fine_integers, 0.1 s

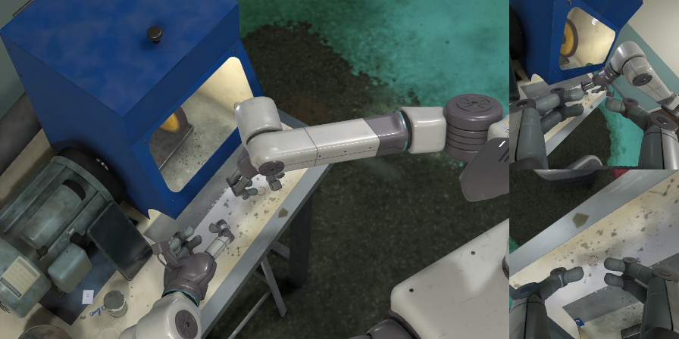R 594 120 30, 0 1 -100, 6 100 1, 25, tips 0 -22 129, 12 20 131, -12 20 131. L 474 300 235, 70 -61 -38, -37 -75 54, 27, tips 0 23 130, 12 -21 131, -12 -21 131. Camera -129 520 1541, 44 -23 -87, -52 -86 -3
59384,12039,3025,960,31362,105,2539,0,-2205,12931,1152,2044,13056,-1151,2044,13056,47382,29970,23474,21477,-1004,11296,2681,0,2283,12984,1152,-2108,13058,-1151,-2108,13058

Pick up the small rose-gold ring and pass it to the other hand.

59414,11874,1637,962,31366,94,2564,0,-2194,12927,1151,2096,13060,-1151,2096,13060,47394,29974,23465,21478,-1001,11296,2688,0,2272,12983,1152,-2139,13113,-1152,-2139,13113
